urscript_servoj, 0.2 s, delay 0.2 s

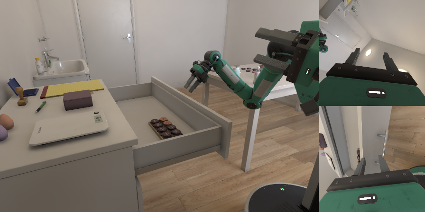R joints -20 29 57 134 -120 95 66, 360 -552 139, 67 -2 -74, -72 -23 -65, 40. L joints 38 24 -29 131 -117 36 -50, 501 -3 407, 37 -90 23, 52 41 75, 73. Torso joints 527. Camera 898 341 461, -35 -86 -38, -92 39 -3
servoj([-0.3432, 0.5144, 1.0021, 2.3390, -2.0998, 1.6509, 1.1514]) # right
rq_move(163) # right
servoj([0.6708, 0.4275, -0.4999, 2.2849, -2.0377, 0.6286, -0.8699]) # left
rq_move(86) # left
set_torso([0.527])

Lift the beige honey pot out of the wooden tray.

servoj([-0.3108, 0.8314, 0.8703, 2.2988, -2.1014, 1.7335, 1.1760]) # right
rq_move(156) # right
servoj([0.6429, 0.4875, -0.6357, 2.1852, -1.5115, 0.3830, -1.6878]) # left
rq_move(116) # left
